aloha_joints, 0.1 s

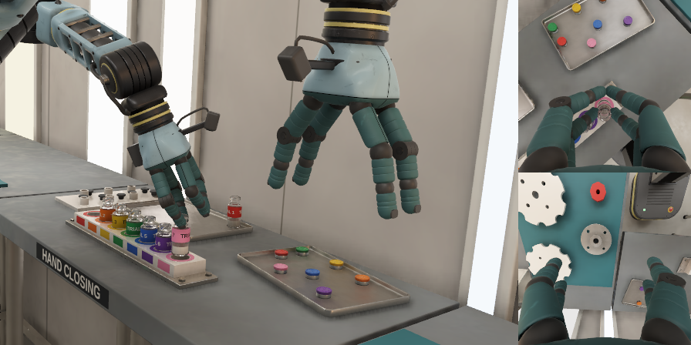R joints 50 115 -46 114 107 -90 -85, 315 -495 213, 0 0 -100, 0 100 0, 112, tips 19 -66 131, 19 66 131, -19 66 131, -19 -66 131. L joints 97 1 -105 97 -108 59 -32, 420 -153 98, 31 -31 -90, -71 -71 0, 0, tips 19 9 128, 19 -6 127, -19 -15 131, -19 15 131. Torso joints 712. Base. Camera -165 -859 332, 70 69 -18, 71 -70 7
[1.686, 0.012, -1.826, 1.686, -1.884, 1.037, -0.551, 0.00, 0.019, 0.009, 0.128, 0.019, -0.006, 0.127, -0.019, -0.015, 0.131, -0.019, 0.015, 0.131, 0.872, 2.007, -0.797, 1.985, 1.872, -1.569, -1.482, 1.00, 0.019, -0.066, 0.131, 0.019, 0.066, 0.131, -0.019, 0.066, 0.131, -0.019, -0.066, 0.131, 0.712, 0.000, 0.000, 0.000]

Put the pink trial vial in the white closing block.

[1.673, 0.007, -1.839, 1.680, -1.899, 1.027, -0.546, 0.00, 0.019, 0.008, 0.127, 0.019, -0.004, 0.126, -0.019, -0.003, 0.126, -0.019, 0.003, 0.126, 0.872, 2.007, -0.797, 1.985, 1.872, -1.569, -1.482, 1.00, 0.019, -0.066, 0.131, 0.019, 0.066, 0.131, -0.019, 0.066, 0.131, -0.019, -0.066, 0.131, 0.712, 0.000, 0.000, 0.000]
